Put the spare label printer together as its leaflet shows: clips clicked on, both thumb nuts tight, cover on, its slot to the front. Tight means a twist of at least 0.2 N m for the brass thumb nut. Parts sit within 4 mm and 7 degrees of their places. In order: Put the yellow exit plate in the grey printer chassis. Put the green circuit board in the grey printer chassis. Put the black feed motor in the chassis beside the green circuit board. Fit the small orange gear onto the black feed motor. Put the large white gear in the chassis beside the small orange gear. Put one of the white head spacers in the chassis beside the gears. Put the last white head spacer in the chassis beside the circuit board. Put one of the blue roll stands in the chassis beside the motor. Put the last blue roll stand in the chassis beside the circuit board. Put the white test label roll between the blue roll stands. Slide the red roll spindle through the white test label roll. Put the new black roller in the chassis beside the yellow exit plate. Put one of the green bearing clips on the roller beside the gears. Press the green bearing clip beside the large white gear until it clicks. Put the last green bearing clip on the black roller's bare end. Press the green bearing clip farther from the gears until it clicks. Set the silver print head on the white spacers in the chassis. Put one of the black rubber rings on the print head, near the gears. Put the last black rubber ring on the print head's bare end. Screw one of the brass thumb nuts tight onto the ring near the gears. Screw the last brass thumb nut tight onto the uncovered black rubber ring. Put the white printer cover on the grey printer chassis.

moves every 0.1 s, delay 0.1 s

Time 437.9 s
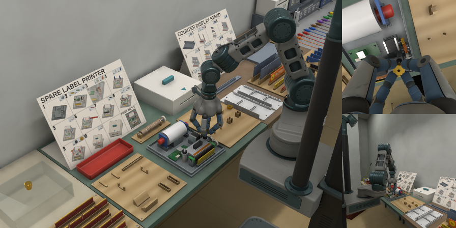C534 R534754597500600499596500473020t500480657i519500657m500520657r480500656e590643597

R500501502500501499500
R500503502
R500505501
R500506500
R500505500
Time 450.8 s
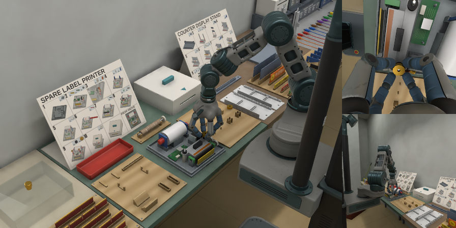C534 R534759597500600500467501595030t500476657i525500657m500525657r476500656e588646596

R500500500500443500500
R499500500500443500500
R500500500500444500500t500499500
R501500500500444500500
R500500500500443500500
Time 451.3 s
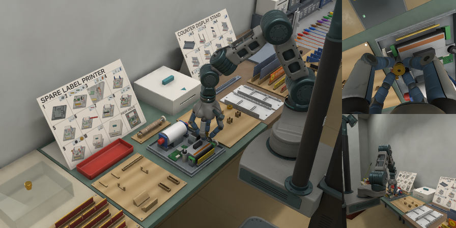C534 R534758597501600499402501520033t500474657i526500657m500526657r475500657e587645597

R500500500500443500500e500499500
R500499500499443501500
R500499500499443500500
R499500500500443500500
R500501500500443500500
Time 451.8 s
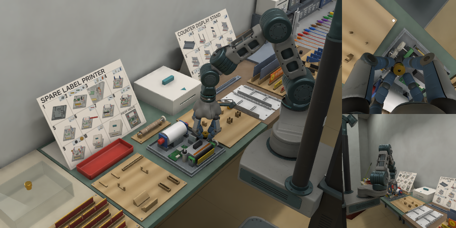C534 R534758597501600499434500425034t500474657i526500657m500526657r475500657e587644598

R501500499500443501500
R500500500500444501500e501500499
R499500500500444500500
R501500500500443500500
R500500500500443500500
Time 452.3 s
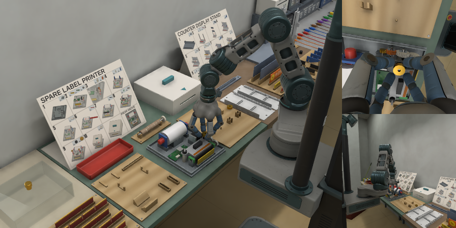C534 R534758597501600499531499405034t500474657i526500657m500526657r475500657e586643598

R500499500500443501500
R500500500500443501500
R500500500500447500500e501502499
R500500500500467500500
R501500500500488500500
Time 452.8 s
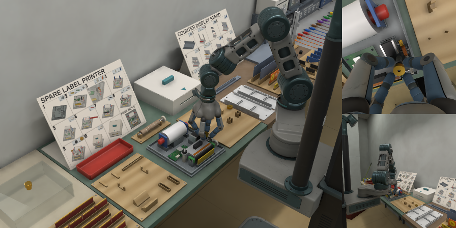C534 R534758597501600500597499476034t500474657i526500657m500526657r475500657e585643598

R500500500500498500500
hold
Rt500505500i496500500m500495500r504500500
R500500500500501500500m500491500
R500500500500502500500t500505500m500496500
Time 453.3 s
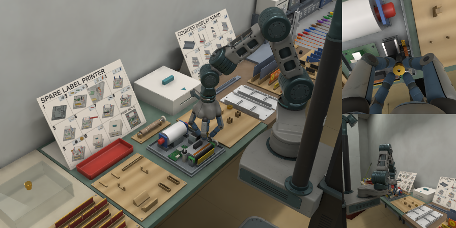C534 R534758597501600500598499478029t500476657i524500657m500524657r476500657e585643598

R500500500500503500500t500505500i496500500m500496500r504500500
R500500500500507500500t500505500i496500500m500501500
R500500500500523500500t500499500i496500500r501500500
R501500500500541500500t500505497i494500497m500492496r506500497
R501500500500551500500t500513493i483500491m500479490r518500491
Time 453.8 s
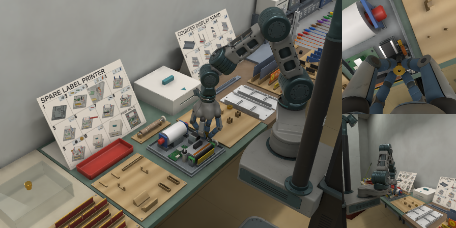C534 R534758597501600500589499455024t500479658i520500658m500522658r479500657e585643598

R500500500500553500500t500520489i473500483m500471483r528500483
R500500500500553499500t500521488i471500481m500469481r530500481
R500499500500553499500
R500499500500553500500e503503499
R500499500501553500500
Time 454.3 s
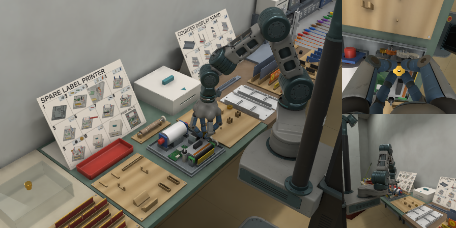C534 R534759597501600499514499401019t500482656i519500656m500519657r481500656e585643598

R500499500501553500500
R500499500500553499500
R500499500500553500500
R500499500500553500500
R500499500500553499500e503504498
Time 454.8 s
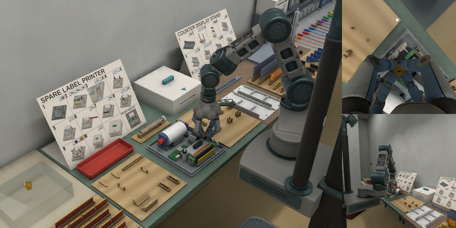C534 R534759597500600500426500433019t500482656i519500656m500519657r481500656e586644598

R500499500500553499500
R500499500500553500500
R500499501500552500500
R500499501500553500500
R500499501500553500500
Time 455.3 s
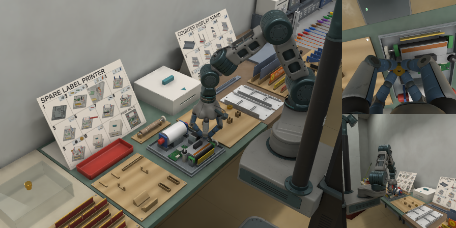C534 R534759597500600499403501523019t500482656i519500656m500519657r481500656e587645597

R500499501500553499500e502503499
R500499501500553499500
R500499501500553500500
R500499501500553500500
R500499501500553500500e503503498
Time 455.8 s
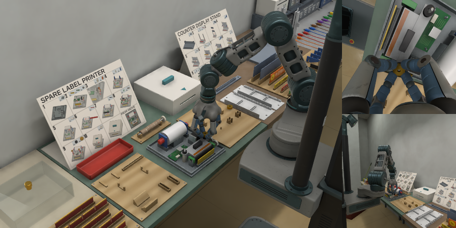C534 R534759597501600499464501593019t500482656i519500656m500519656r481500656e588646597

R500499501500553499500
R500499501501553500500
R500499501501553500500
R500499501500553500500e504504498
R500499501500553500500
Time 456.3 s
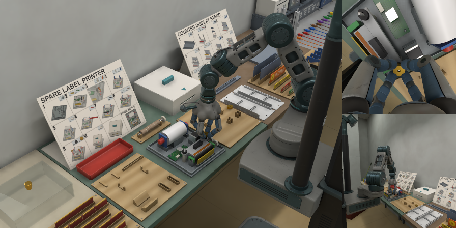C534 R534759597501600500556500583019t500482656i519500656m500519657r481500656e589647596

R501499501500553500500
R501499500500549500500
R501499500500531500500
R500499500500512500500
hold
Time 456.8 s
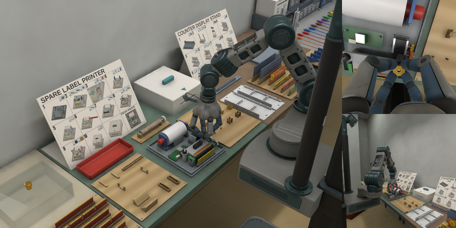C534 R534759597500600499598500521019t500482656i519500656m500519657r481500656e590648595

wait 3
Rt500519489
R501498500
hold
hold
R500498500500499500500t500510495i485500492m500484492r516500492
R500498500500494500500t500501500i499500500m500501500r499500500
R500498500500475500500t500498500i502500500m500502500r498500500
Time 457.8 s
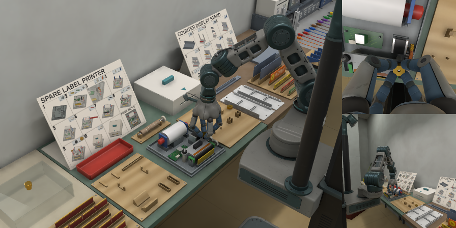C534 R534759597501600499598500521019t500481657i519500656m500519657r481500656e590648595

R501499500500456500500t500496500i504500500m500504500r496500500
R501499500500446500500e500499500
R500500500500443500500
R500500500499443501500
R499500500499443501500t500499500i501500500m500501500
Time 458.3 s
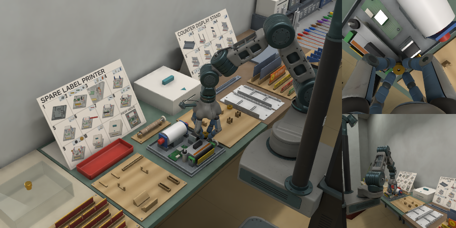C534 R534758597501600500557500582028t500477657i523500657m500524657r476500657e589647595

R500500500500443500500t500498500i502500500m500501500r499500500
R501500500500443500500m500502500r498500500
R500500500500443500500t500498500e499500500
R500500500500444500500i501500501
R500500500500444500500
